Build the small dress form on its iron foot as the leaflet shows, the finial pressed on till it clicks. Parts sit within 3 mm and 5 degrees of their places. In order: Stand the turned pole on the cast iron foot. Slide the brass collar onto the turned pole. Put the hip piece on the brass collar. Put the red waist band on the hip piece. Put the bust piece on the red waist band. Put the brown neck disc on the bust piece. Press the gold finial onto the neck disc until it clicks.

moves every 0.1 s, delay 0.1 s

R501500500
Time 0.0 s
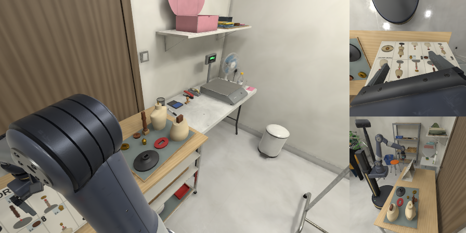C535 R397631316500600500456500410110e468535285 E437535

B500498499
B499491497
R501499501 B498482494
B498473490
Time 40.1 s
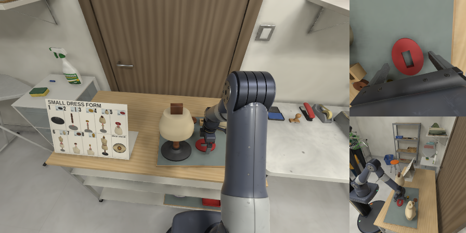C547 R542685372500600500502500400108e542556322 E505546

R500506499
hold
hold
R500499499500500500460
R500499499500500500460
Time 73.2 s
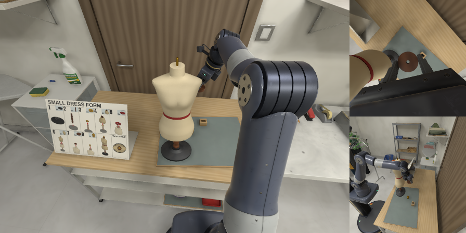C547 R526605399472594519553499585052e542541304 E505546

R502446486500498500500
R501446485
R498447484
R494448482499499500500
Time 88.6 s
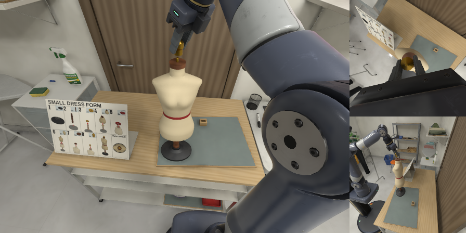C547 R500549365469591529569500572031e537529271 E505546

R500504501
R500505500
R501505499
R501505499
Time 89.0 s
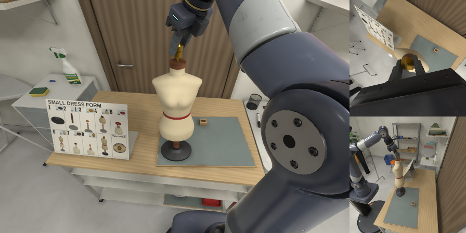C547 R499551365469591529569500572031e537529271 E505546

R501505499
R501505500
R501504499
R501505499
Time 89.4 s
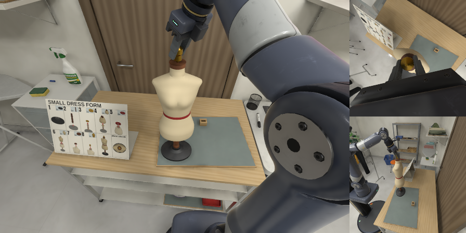C547 R500554366469591529569500572031e538528270 E505546

R501505499
R501505500
R501507500
R501508500
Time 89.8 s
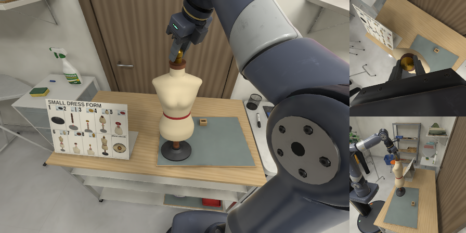C547 R500555365469590530569500572031e538528270 E505546

hold
R500500501499500500500
hold
hold
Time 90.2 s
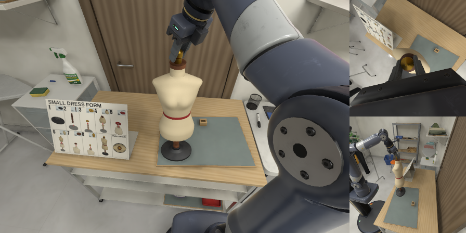C547 R500555365469590530569500572031e538528270 E505546

R501499499
hold
hold
R501499499499500500522
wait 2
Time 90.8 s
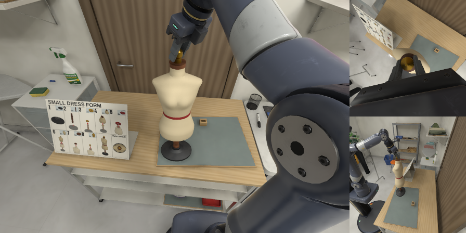C547 R499555365469590529569501572033e538528270 E505546

hold
hold
hold
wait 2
R504491497
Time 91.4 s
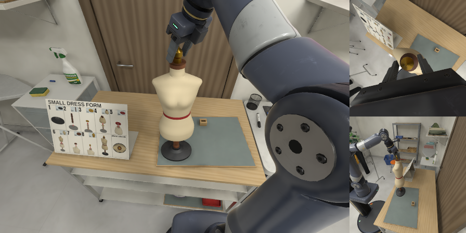C547 R499555365469591529569501572053e538528270 E505546

R507481493
R511470488
R513464483
R514464473
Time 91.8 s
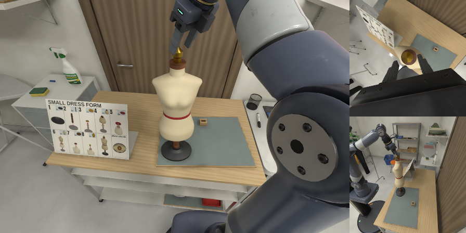C547 R504544361469591529569501572053e538528269 E505546

R513469464
R511475458
R509481459
R507486467
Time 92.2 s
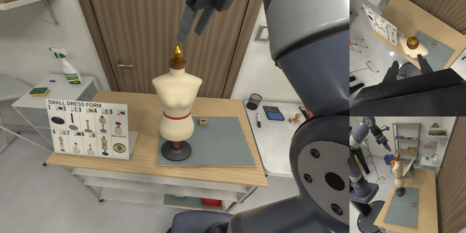C547 R508533346469590529569501572053e540527262 E505546

R505490478
R503495489
hold
hold
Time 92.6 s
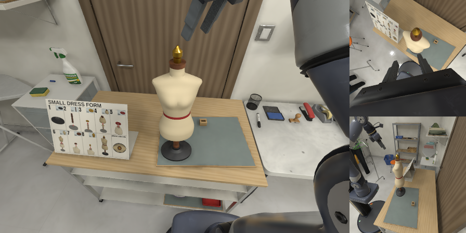C547 R510529338469590529569501572053e542527255 E505546

hold
hold
hold
R501500500
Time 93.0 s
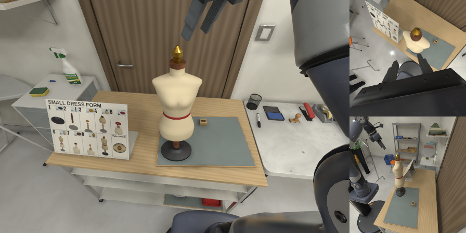C547 R510529338469591529569501572053e541527255 E505546

hold
hold
R501500500
hold
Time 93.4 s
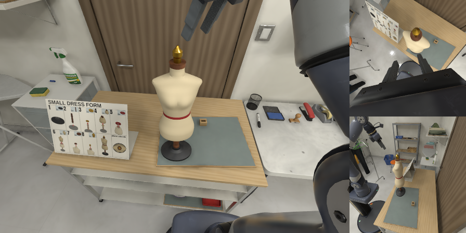C547 R510529338469591529569501572053e541527255 E505546

hold
hold
hold
hold
hold
R501500500
done
